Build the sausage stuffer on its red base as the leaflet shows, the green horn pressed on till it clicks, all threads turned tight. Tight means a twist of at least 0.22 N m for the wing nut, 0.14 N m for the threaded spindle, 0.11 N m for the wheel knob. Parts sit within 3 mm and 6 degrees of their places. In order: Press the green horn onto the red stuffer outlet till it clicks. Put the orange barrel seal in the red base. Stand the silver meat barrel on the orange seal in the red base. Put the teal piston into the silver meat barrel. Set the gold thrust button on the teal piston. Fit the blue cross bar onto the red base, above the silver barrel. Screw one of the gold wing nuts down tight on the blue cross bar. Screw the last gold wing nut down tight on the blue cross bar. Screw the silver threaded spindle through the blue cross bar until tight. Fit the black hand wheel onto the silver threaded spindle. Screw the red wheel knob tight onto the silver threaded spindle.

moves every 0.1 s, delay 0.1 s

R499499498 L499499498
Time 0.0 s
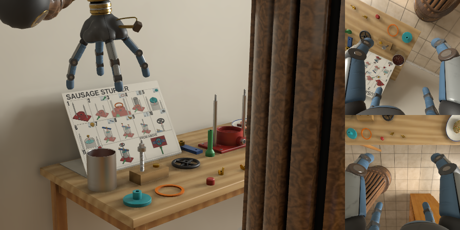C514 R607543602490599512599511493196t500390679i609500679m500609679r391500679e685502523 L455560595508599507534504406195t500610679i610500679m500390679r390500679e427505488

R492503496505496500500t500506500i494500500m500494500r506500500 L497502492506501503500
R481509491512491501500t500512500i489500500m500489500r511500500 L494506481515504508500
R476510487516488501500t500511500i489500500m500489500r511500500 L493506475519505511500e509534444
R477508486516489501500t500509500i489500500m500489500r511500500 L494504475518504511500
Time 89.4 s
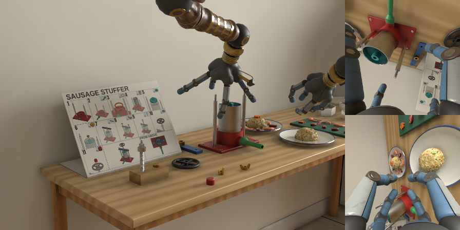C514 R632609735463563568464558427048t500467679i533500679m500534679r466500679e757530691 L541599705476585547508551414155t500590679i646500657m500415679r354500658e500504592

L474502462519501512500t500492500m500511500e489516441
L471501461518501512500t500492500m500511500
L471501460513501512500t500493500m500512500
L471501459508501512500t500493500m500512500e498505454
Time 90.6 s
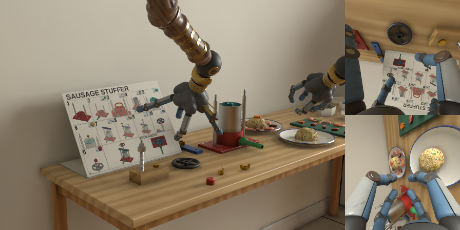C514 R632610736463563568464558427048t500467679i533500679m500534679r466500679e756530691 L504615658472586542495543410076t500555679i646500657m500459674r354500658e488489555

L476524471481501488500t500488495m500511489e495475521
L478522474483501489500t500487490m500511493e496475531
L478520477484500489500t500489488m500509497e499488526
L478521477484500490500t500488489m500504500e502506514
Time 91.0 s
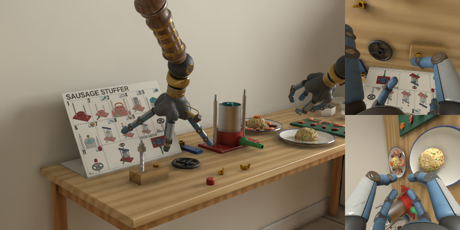C514 R632610736463563568464558427048t500467679i533500679m500534679r466500679e756530691 L494626646488598519499519402047t500539670i646500657m500472663r354500658e486482562

L481519477485501491500t500489493m500503500e504518506
L487514483489501493500e504518503
L493508489494501495500t500495499e503515501
L497504494496500498500t500506503i499500501m500504498e503513498
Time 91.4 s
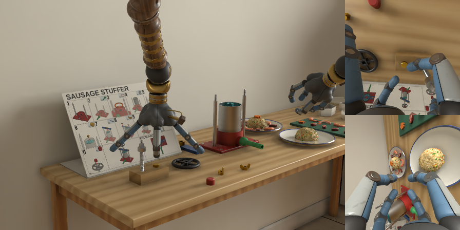C514 R632609735463563568464558427048t500467679i533500679m500534679r466500679e756530691 L487632638500600503499503400034t500528663i646500657m500474663r354500658e488488562

L499501497498500499500t500508503i499500500m500500501e503513496
L500500499t500501499m500499500e502510496
Lt500494497m500499500e502509497
Lt500489494i501500499m500507495r502500502
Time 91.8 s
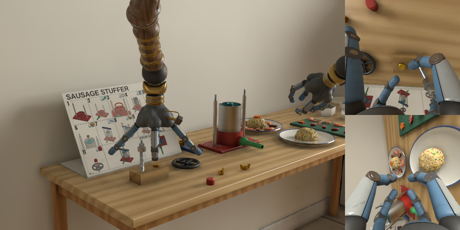C514 R632610735463563568464558427048t500467679i533500679m500534679r466500679e756530691 L487633637501600501499501400036t500530664i641500662m500475663r354500658e489492559

L500499499t500496499i505500495m500499500r500500499
Lt500498499i505500496m500504499r501500500
Lt500501502i503500497m500496503r498500498
Li503500497r495500496
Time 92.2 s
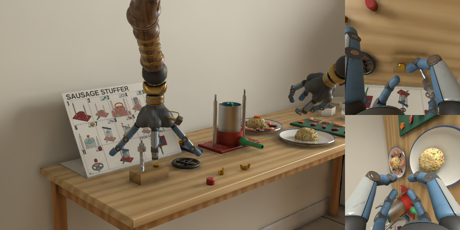C514 R632609735463563568464558427048t500467679i533500679m500534679r466500679e756530691 L487633637500600501499501400028t500525662i642500661m500477661r359500662e489492559

Li505500496r495500496
Li503500497
L501499500
Li505500496
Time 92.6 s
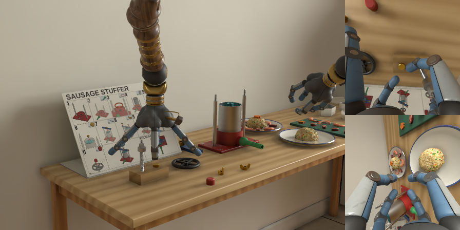C514 R632609735463563568464558427048t500467679i533500679m500534679r466500679e756530691 L487633637500600501499501400032t500526663i640500663m500475663r355500659e489492559

Li505500496
hold
Rt500501500i499500500m500499500r502500500 L501500499i504500496
Rt500504500i496500500m500495500r505500500 L501507499499500500500e504513500
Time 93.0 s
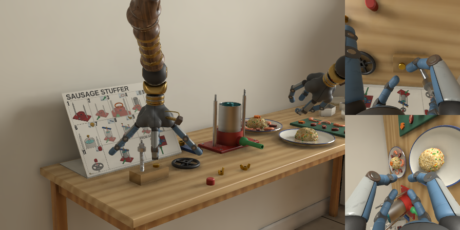C514 R632609735463563568464558427047t500467679i533500679m500534679r467500679e756530691 L487633637500600501499501400032t500526663i644500659m500475663r355500659e489492559

L501517499e508527498
Rt500501499i499500499m500498499r502500499 L501520500e509529497
Rt500502499i497500499m500497499r504500498 L500515500500499501500e508523497
Rt500501500i500499500m500499500r501500500 L501508499e506516497
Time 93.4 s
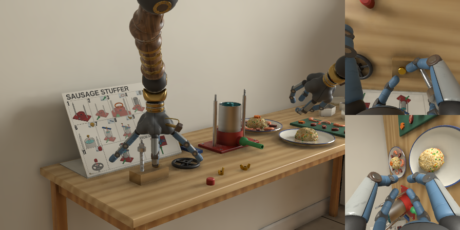C514 R632610735463563568464558427040t500470678i530500678m500530678r471500678e756530691 L487641637501600499499499400032t500526663i646500657m500475663r355500659e492503558

Rt500502500i498500500m500497500r503500500 L501504499e505512496
Rr502500500 L501502499e504509498
Ri498500499m500498499
Rt500500501i500500501m500501501r498500501 L501500500
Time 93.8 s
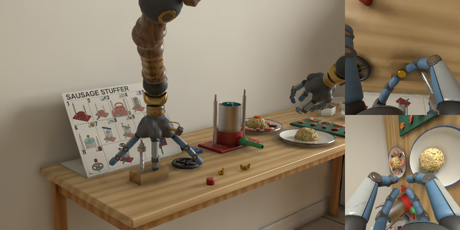C514 R632609735463563568464558427036t500472678i528500678m500527678r474500678e756530691 L487642637500600499500499400032t500526663i646500657m500475663r355500659e493506556

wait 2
Rr499500500
Lt500499500m500501500
Lt500495500m500505500
hold
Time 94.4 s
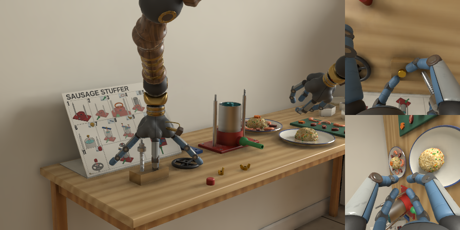C514 R632609735463563568464558427037t500472679i529500679m500529679r471500679e756530691 L487642637500600500500500400029t500524663i646500657m500476663r355500659e493506556

Lt500495500m500505500
Lt500495500m500505500
Lt500495500m500505500
Lt500500499m500501500
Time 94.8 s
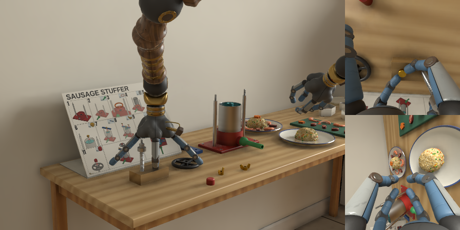C514 R632609735463563568464558427037t500472679i529500679m500529679r471500679e756530691 L487642637500600500500500400018t500519663i646500657m500481663r355500659e493506556

Lt500499498i498500502m500503497r501500500
Lt500498497i493500506m500505496r504500504
Li492500506m500504497r507500506
Lt500497498i492500506r506500505
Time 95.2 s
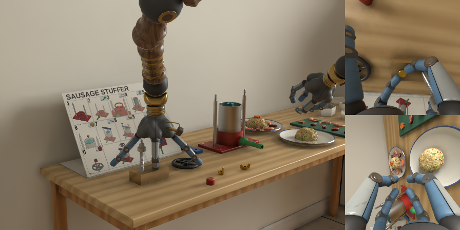C514 R632610735463563568464558427037t500472679i529500679m500529679r471500679e756530691 L487642637500600500500500400018t500519662i641500662m500482662r360500663e493506556

Li492500506m500504498r506500505
Li492500505r505500504
Li492500505
L500496499i492500505
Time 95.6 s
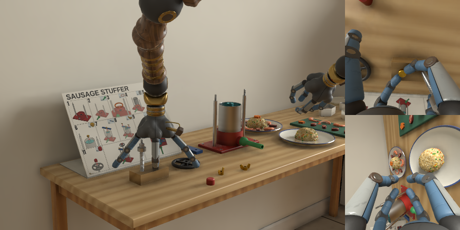C514 R632609735463563568464558427037t500472679i529500679m500529679r471500679e756530691 L487642637500600500500500400017t500519662i631500668m500482662r366500668e493506556

L501491499
L502486501i494500504r501500500
L503482503i494500504
L508475510
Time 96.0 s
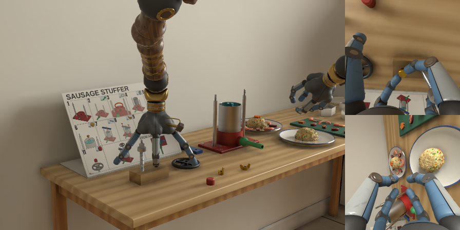C514 R632609735463563568464558427037t500472679i529500679m500529679r471500679e756530691 L488637638500600500500500400017t500519662i624500673m500482662r371500671e492503555

L516469518500501500500e494484511
L522463526e494482517
L525459532e495481522
L528457534e496481526
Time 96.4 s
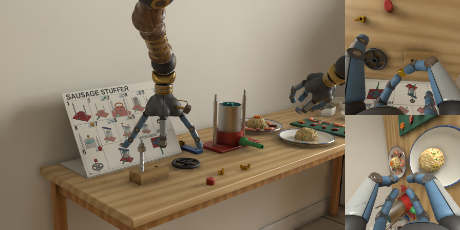C514 R632609735463563568464558427037t500472679i529500679m500529679r471500679e756530691 L496621649500600500499500400017t500519662i621500675m500482662r374500673e490495561

L528456534500501500500e497481528
L527456534e498481528
L528457534500501499500e500483531
L530461536e502484533
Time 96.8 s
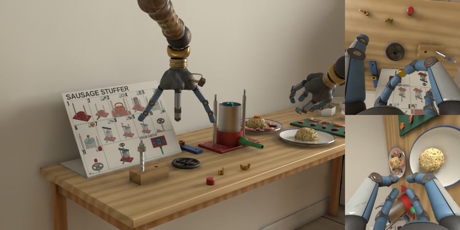C514 R632610735463563568464558427037t500472679i529500679m500529679r471500679e756530691 L509602664499600500498500400017t500519662i621500675m500482662r374500673e489486572

L531465538e505487538
L534472541500501500500e509492543
L536478544500502500500e513496547
L537485546e517500549
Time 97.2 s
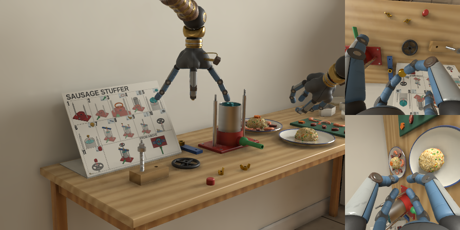C514 R632609736463563568464558427037t500472679i529500679m500529679r471500679e756530691 L524590682500600499496499400017t500519662i621500675m500482662r374500673e492482590

L537492547500501500500e521504550
L538497547500502500500e525507550
L538499546501502500500e528507549
L536499544e530506547
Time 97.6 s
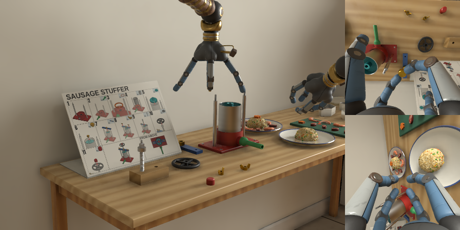C514 R632610736463563568464558427037t500472679i529500679m500529679r471500679e756530691 L540588704500600499494499400017t500519662i621500675m500482662r374500673e503483612

L534500541501501500500e531506543
L532501539501502500500e532507539
L529504537e534508537
L524513530e532512530
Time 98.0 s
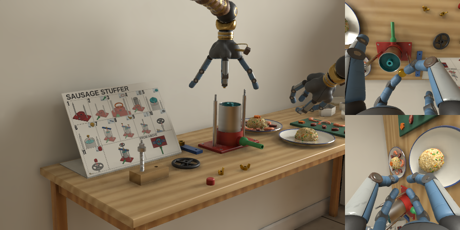C514 R632610736463563568464558427037t500472679i529500679m500529679r471500679e756530691 L555589722500600498492498400017t500519662i621500675m500482662r374500673e518486630

L518523522501501500500e529518522
L510524511e520517513
L503518502e510511505
L499511498
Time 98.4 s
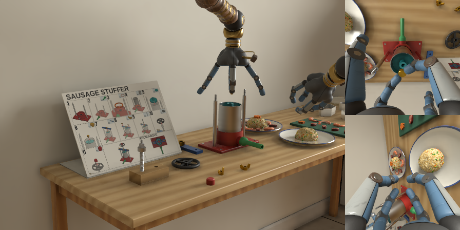C514 R632610736463563568464558427037t500472679i529500679m500529679r471500679e756530691 L561598728500600498491498400017t500519662i621500675m500482662r374500673e527492637

L498505498
L499502498501500500500
hold
hold
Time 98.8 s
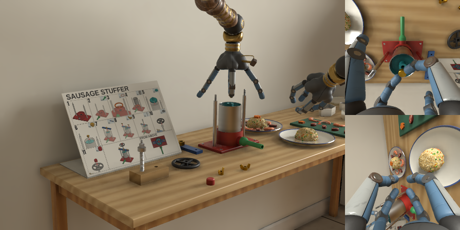C514 R632610736463563568464558427037t500472679i529500679m500529679r471500679e756530691 L560600728500600499491499400017t500519662i621500675m500482662r374500673e527493636

Lt500498499m500505496
hold
hold
hold
Lt500497498m500504498
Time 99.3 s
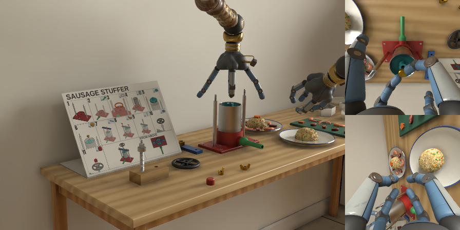C514 R632610736463563568464558427037t500472679i529500679m500529679r471500679e756530691 L560600728500600499491499400017t500519663i621500675m500482661r374500673e527493636

L500499498
hold
hold
L499504499
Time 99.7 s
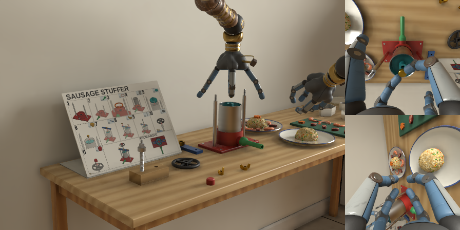C514 R632610736463563568464558427037t500472679i529500679m500529679r471500679e756530691 L560600728500600499491499400017t500519663i621500675m500482662r374500673e526493636

L498509499
L499508499
L499504499
hold
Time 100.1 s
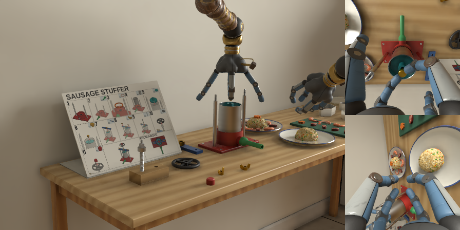C514 R632610736463563568464558427037t500472679i529500679m500529679r471500679e756530691 L560603728500600499491499400017t500519663i621500675m500482662r374500673e528495636

hold
L500499499
hold
L500499498
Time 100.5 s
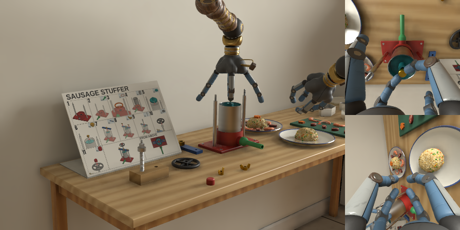C514 R632610736463563568464558427037t500472679i529500679m500529679r471500679e756530691 L560604728500600499491499400017t500519663i621500675m500482662r374500673e528495636

hold
L500500498
L500503498500500498500
L500507498m500503499
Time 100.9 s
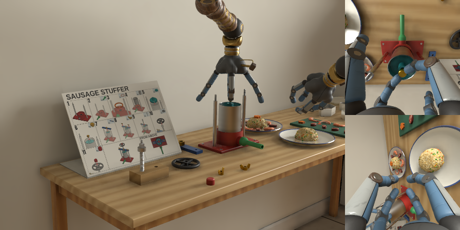C514 R632610736463563568464558427037t500472679i529500679m500529679r471500679e756530691 L560605728501600499491499400017t500519663i621500675m500482662r374500673e528496636

L499507498500500499500
L500506498
Lt500497499m500504498
L500503498m500503498
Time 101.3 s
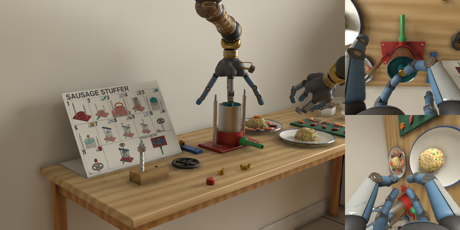C514 R632609736463563568464558427037t500472679i529500679m500529679r471500679e756530691 L560607728502600499491499400015t500518662i621500675m500483662r374500673e528498636

hold
Lt500498499
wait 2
Lt500499500m500502500r497500498
Lt500499500m500500501r499500500
Lt500501500m500499500
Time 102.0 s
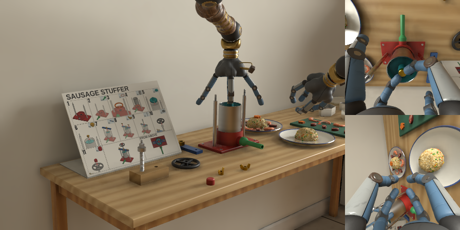C514 R632610736463563568464558427037t500472679i529500679m500529679r471500679e756530691 L560607728502600499491499400016t500518661i621500675m500482661r375500673e529498636

Lt500502500m500498500
Lt500503500m500497500
Lt500504501i502500499m500496501
Lt500506501i512500493m500494501r491500494
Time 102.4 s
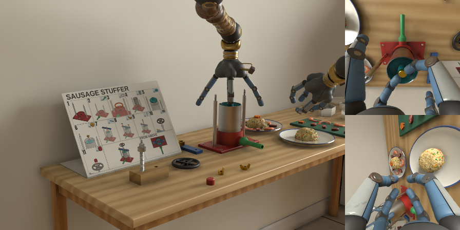C514 R632610736463563568464558427037t500472679i529500679m500529679r471500679e756530691 L560608728502600499491499400022t500521661i621500675m500480661r374500673e529498636

Lt500505501i516500490m500495501r487500491
Lt500503501i516500489r485500489
Li513500490r489500491
L500494499i510500492r495500495
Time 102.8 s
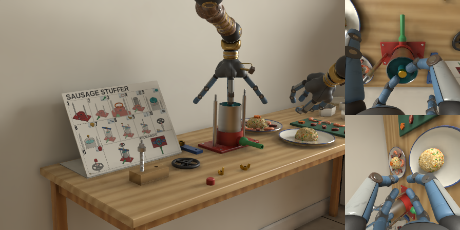C514 R632610736463563568464558427037t500472679i529500679m500529679r471500679e756530691 L560608728502600499491499400031t500526663i639500663m500475662r360500663e529498636

L500485499r495500496
L500481499r495500496e498489503
L500485498i501500499r497500497
L501491498r496500496
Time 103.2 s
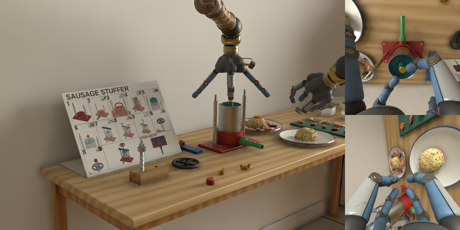C514 R632609736463563568464558427037t500472679i529500679m500529679r471500679e756530691 L560602728502600499491499400031t500526663i645500658m500475662r357500660e527494636

L500495499
L500497499i501500499
L500498499
L500498498
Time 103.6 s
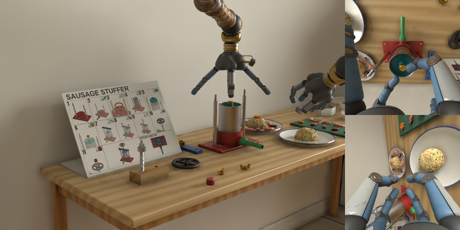C514 R632610736463563568464558427037t500472679i529500679m500529679r471500679e756530691 L560600728502600499491499400031t500526663i646500658m500475662r354500658e526494636

hold
hold
hold
L495494490507499503500
L490488481514499506500
